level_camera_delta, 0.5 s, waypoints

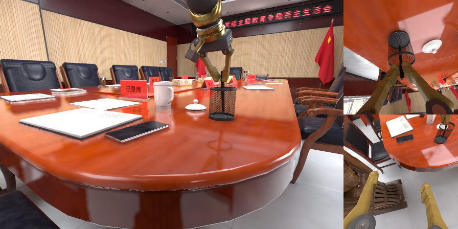R 225 -79 87, -58 68 44, 79 35 51, 100. L 144 7 513, 36 83 43, -81 4 59, 8. Camera 140, 0 23 97, 100 1 0

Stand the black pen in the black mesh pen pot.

R500499500 L500504502500500499493
